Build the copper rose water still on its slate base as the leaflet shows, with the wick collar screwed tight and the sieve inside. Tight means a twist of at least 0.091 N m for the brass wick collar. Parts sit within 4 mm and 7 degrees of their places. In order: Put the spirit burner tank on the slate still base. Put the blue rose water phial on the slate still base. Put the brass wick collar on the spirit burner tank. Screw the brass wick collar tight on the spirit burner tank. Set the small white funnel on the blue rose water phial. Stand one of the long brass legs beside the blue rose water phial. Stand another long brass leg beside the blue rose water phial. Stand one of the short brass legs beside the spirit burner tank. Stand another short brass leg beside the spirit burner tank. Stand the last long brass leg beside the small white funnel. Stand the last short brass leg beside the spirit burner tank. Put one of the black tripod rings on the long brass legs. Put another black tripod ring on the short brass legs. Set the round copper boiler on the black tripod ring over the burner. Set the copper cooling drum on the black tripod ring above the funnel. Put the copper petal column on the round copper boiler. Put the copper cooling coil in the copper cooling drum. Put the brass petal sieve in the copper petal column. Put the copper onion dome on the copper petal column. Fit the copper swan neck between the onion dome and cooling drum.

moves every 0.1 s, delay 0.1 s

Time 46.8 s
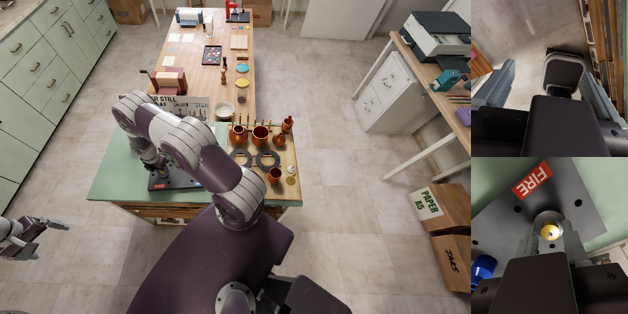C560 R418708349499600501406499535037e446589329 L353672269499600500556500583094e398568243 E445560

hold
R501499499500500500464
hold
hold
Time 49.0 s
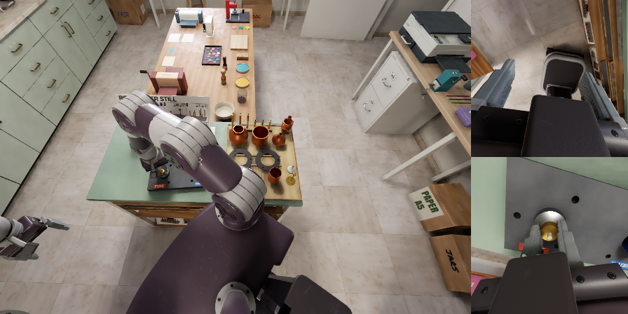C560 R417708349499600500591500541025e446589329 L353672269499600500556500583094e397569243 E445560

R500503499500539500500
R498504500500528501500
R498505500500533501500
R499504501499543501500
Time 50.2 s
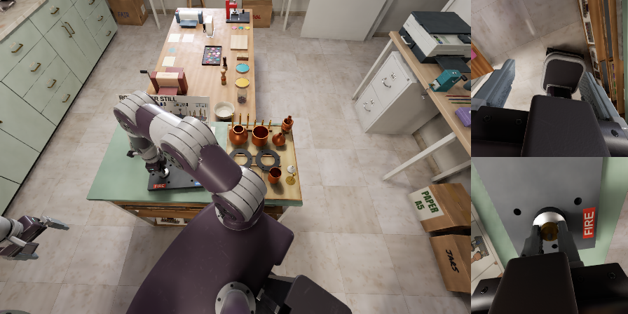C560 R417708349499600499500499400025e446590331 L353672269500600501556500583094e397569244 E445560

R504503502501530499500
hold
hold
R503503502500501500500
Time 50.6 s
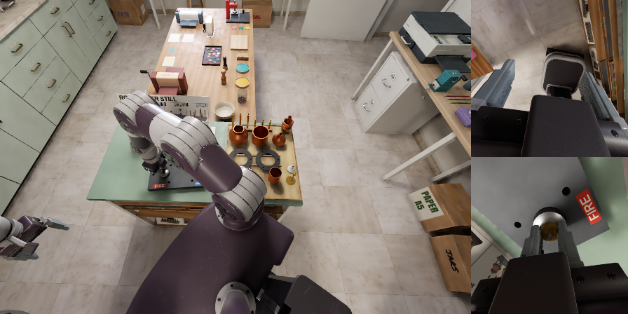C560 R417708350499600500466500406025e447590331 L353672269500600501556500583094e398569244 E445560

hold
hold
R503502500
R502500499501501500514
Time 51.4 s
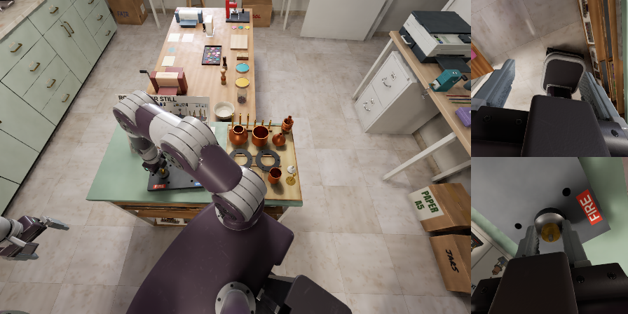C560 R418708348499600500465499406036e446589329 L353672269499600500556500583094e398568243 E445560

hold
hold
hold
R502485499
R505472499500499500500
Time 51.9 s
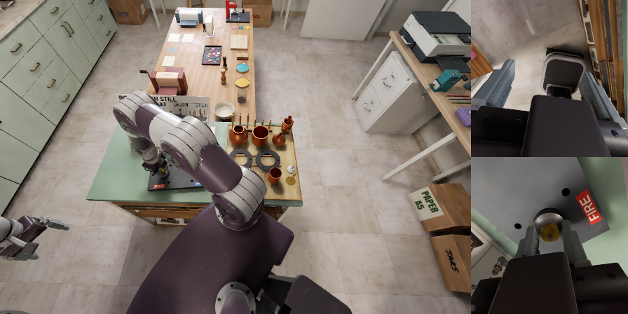C560 R418708349499600500465499406036e447589330 L353672269499600500556500583094e398568243 E445560

R513470500501496500500
R523474500501492500500
R536482501501487501500
R547490502502483501500
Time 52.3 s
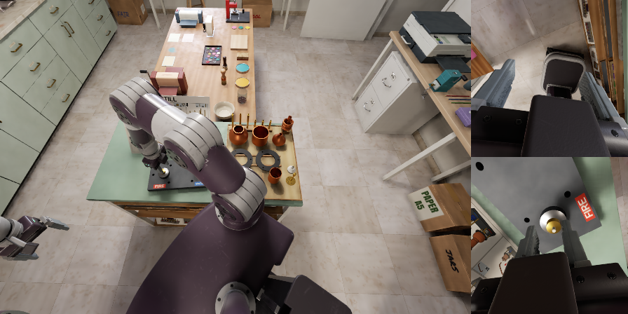C560 R425696349498600501473501404036e454575329 L353672269500600500556500583094e398568243 E445560

R553494503503482501500
R555494502503483500494
R555495501503484500500
R555496501503485500500e528490516 Le499502501
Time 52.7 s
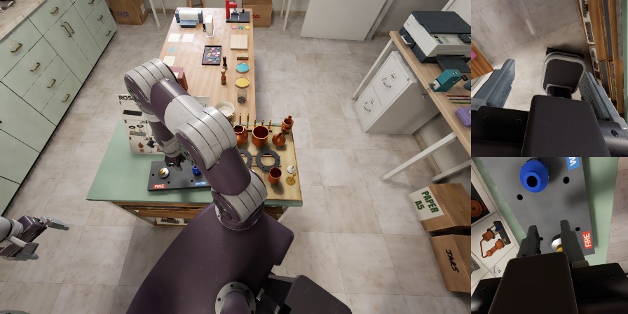C560 R444694350496600504496504400030e463570332 L353672269500600500556500583094e397568243 E445560

R556498502503487499500
R557498503503488499500
R558498504503489498500
R557498503504491497500
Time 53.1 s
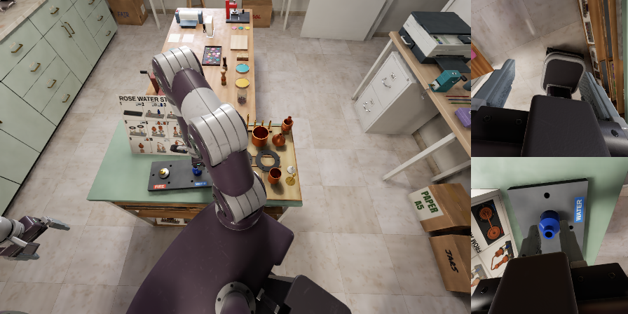C560 R468694351494600508516509402030e477567338 L353673269500600500556500583094e397569243 E445560

R557498503504492497500
R557498502503493496500
R557498502503494496500
R557498502503495495500
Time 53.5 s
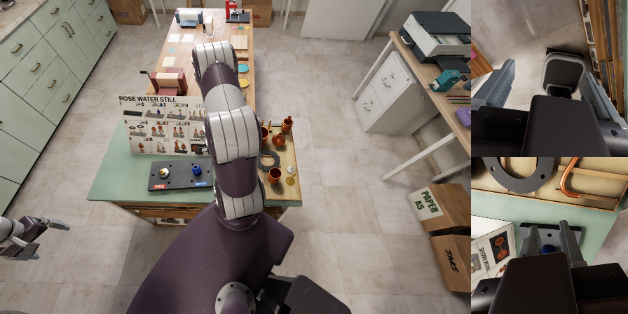C560 R492693353496599512529513405030e495566342 L353673269500600500556500583094e397569243 E445560

R556498502503495494500
R557498502503495494500
R557499503502494494500
R557500502501493493500
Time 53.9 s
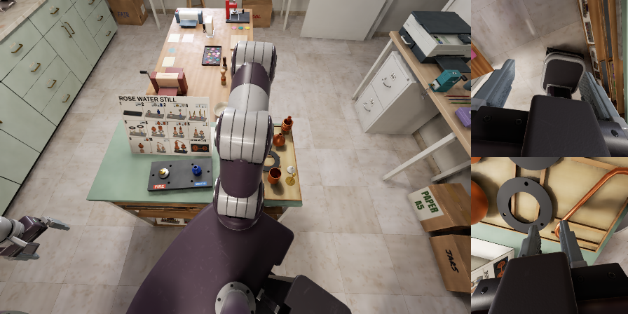C560 R519692354502599516539514409030e520566341 L353673269500600500556500583094e397569243 E445560

R557502502501492492500
R557504502501491492500
R557507502500489492500
R557509502499488492500
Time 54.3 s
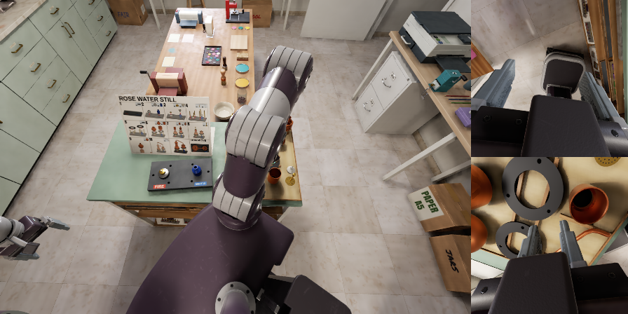C560 R540693355508598518550512414030e532568338 L353673269500600500556500583094e397570243 E445560

R556511502498488492500
R553512501498487493500
R544510501499489494500
R531507500499492495500
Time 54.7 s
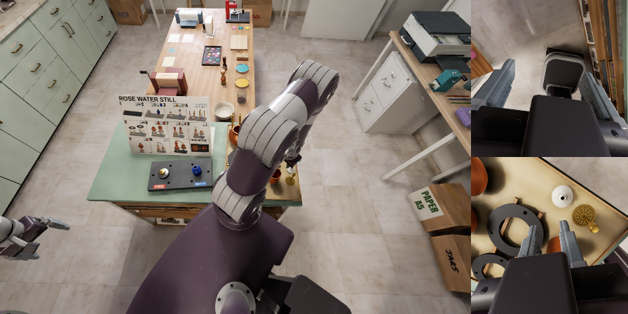C560 R563699357514597518566504425030e546574335 L352673269499600500556500583094e397570243 E445560

R517502499499496497500
R506500499
hold
hold
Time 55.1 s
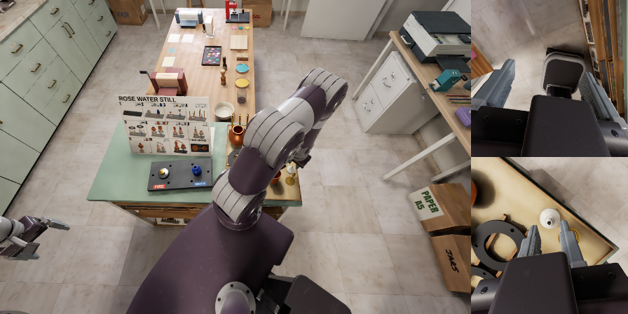C560 R572701357516597518572501430030e550577334 L352673269499600500556500583094e396569243 E445560

R501507501501499499500
R501516502
R501520501
R501519500
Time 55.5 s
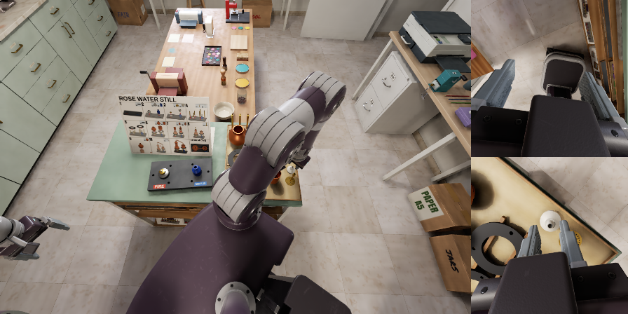C560 R572704358517597518572500431030e551581335 L353673269499600500556500583094e397569243 E445560

R500516499
R499511499
R500505499
hold
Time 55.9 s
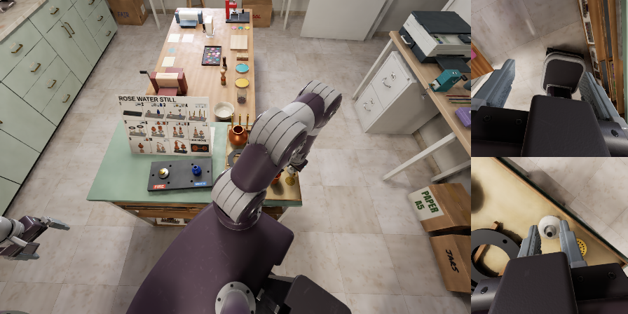C560 R572712358517597518572500431030e553587337 L352673269499600500556500583094e397569243 E445560

hold
R500499499500500500470
hold
hold
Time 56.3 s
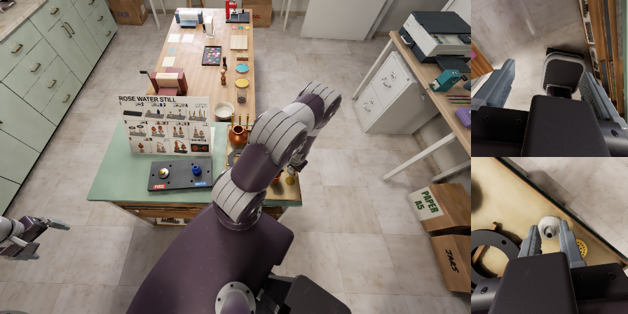C560 R572712358517597518572500431015e553588337 L352673269499600500556500583094e397569243 E445560

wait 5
R499499498
hold
hold
hold
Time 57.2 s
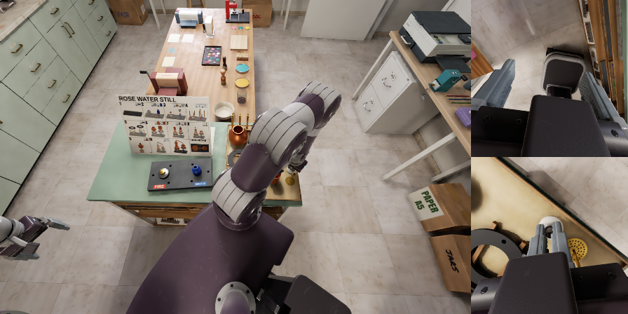C560 R572712358517597518572500431011e553588337 L352673269499600500556500583094e397569243 E445560

R500486499 L494498501504496505470
R498472501501500500500 L488496504507492511500
R489468513504498498500 L485495504509491513500
R478471527507495496500 L486495504510491513500
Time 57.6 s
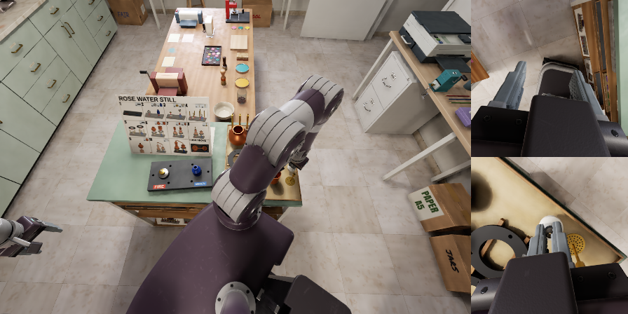C560 R571705359518596520572501431011e551583335 L349672271489599506550500587064e398568242 E445560

R470477537509494496500 L487495505510491513500
R467480542511494497500 L489495505510492513500
R466482544513494498500 L490495505511492513500
R465482542513494498500 L491495504512492513500
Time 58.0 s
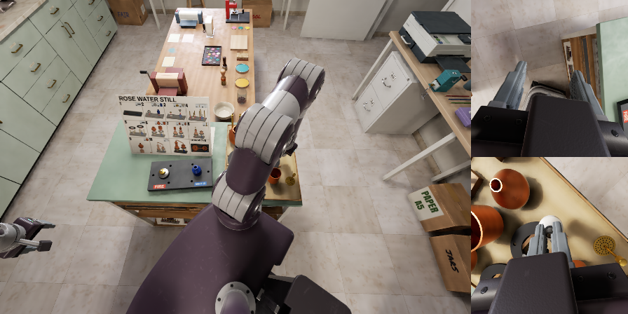C560 R558695375521592534578505438011e539575340 L344670273469593518539495592064e401565240 E445560

R461481537514494499500 L493495503512492512500
R458481531515495501500 L494495504512493511500
R455483519514494506500 L495495504513493511500
R454486506511493510500 L497495504513494510500
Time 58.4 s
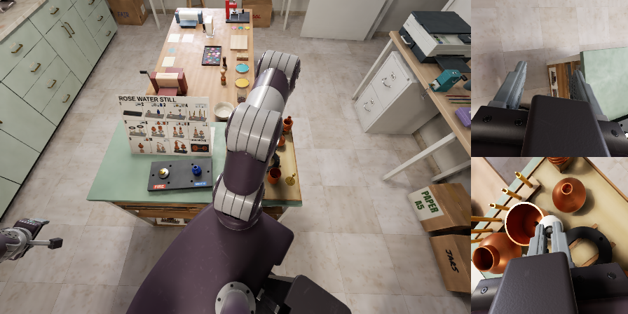C560 R541688390518583553582517446011e527572344 L340668275450582529530485594064e403564239 E445560

R453488493508492514500 L499494504514494507500
R451490483506490516500 L503495505516495501500
R450491476504489517500 L507495506517496497500
R450492472503489517500 L512496506517497494500
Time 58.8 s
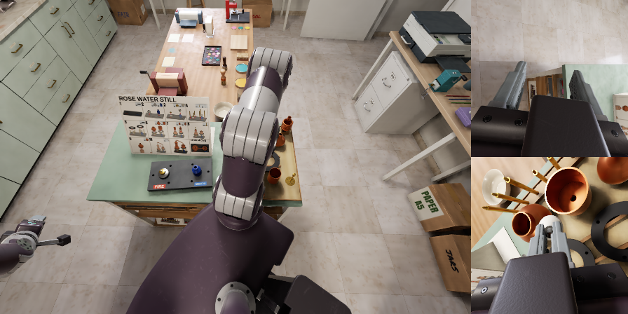C560 R521683386496578562583538459011e522569342 L341666278442570541523466591064e403566238 E445560

R452493470502488517500 L517497506517498492500
R454492471501487517500 L522497506516499491500
R455492471500487516500 L527497505516500491500
R457493472499487515500 L530498505516500491500
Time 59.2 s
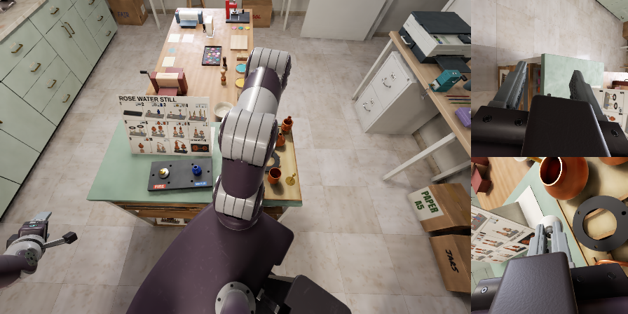C560 R498680373465572560577559475011e520569340 L350665281449564558514440579064e403565235 E445560

R458493472498486515500 L531498505516501490500
R460493472497485514500 L531498505515501489500
R461493473497485513500 L531498505515502489500
R462493473496485513500 L531498505515503489500
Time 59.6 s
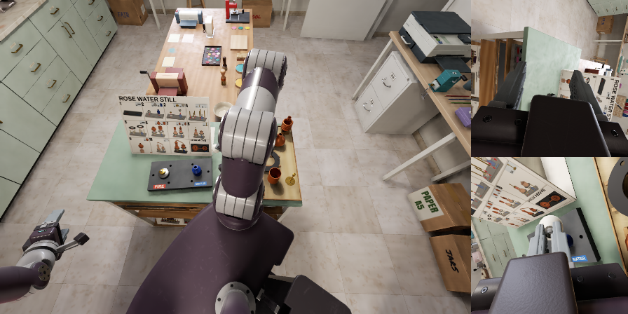C560 R483677363443566549569571485011e519570342 L362664284458557570505424565064e403565234 E445560

R463493473495485512500 L530498504514503488500
R465493473494484512500 L531498504514503487500
R466493474494484511500 L531498504513504487500
R466493474494485510500 L530497504512505487500
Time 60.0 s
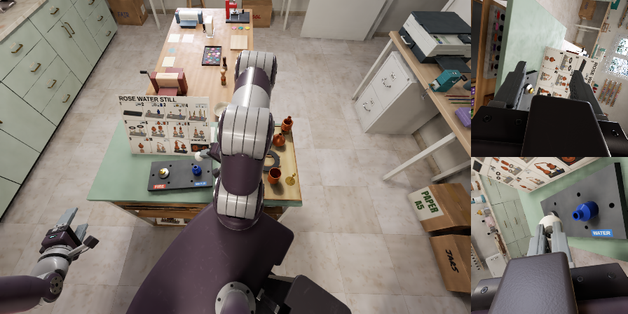C560 R467675352424558529559581493011e515573345 L375664286470548583492412548064e402568234 E445560

R466493473493485510500 L530497504512505486500
R468493473492484509500 L530498503511505486500
R469493473492484508500 L530498503511506486500
R468493474491485508500 L529498503510506486500
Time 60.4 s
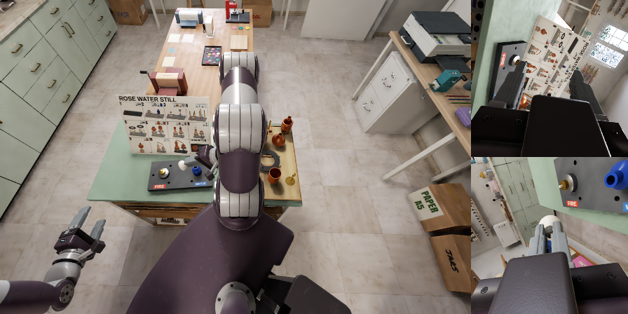C560 R453672341413549505549587497011e505575349 L388663289485537592477409533064e399572234 E445560

R468493473490485508500 L526498502508506488500
R469492473490485507500 L522498502507505490500
R469492473490485507500 L512499501504503494500
R468492472489485506500 L505500499
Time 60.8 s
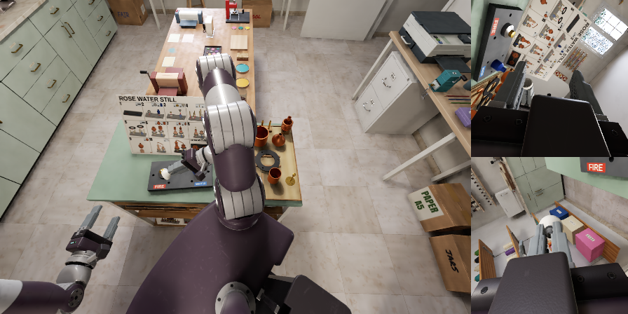C560 R439670330411540479542591494011e492578350 L398662290497528596463411525064e397577235 E445560

R468492472488485505500
R468492471488486505500
R467492471488486505500 L500499499
R466492472487487504500
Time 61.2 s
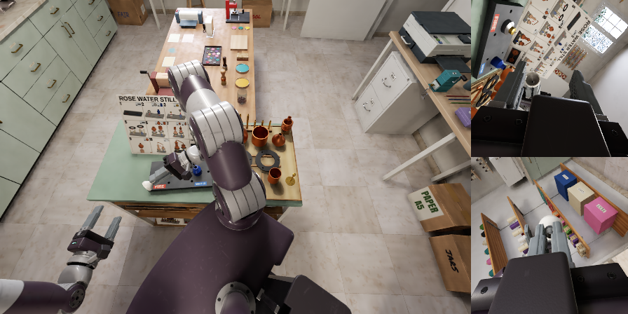C560 R425667318416527454537592486011e476581348 L399662290498528596463411525064e397578235 E445560

R467492472487487503500
R469492473488488502500
R477493480491492501500
R486495488494495501500
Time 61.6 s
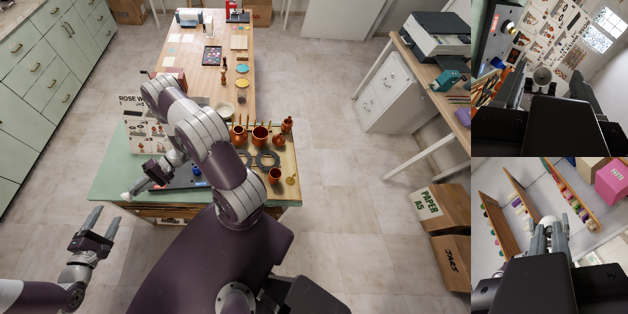C560 R411664306426515435538590477011e460586341 L399662290498528596463411525064e397578235 E445560

R494497494
hold
hold
hold
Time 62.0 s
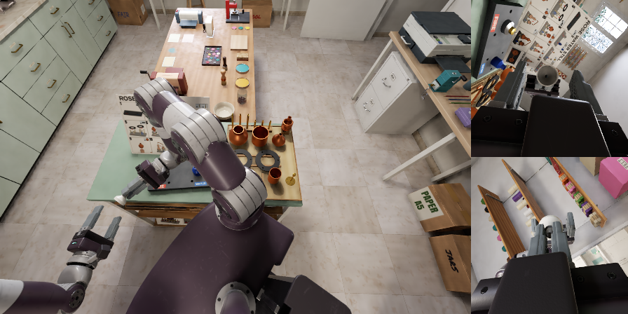C560 R408663304427512432538589475011e456587339 L399662290498528596463411525064e397578235 E445560

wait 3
L501499499
hold
hold
L506499508501501500500
L510499516
L512499518
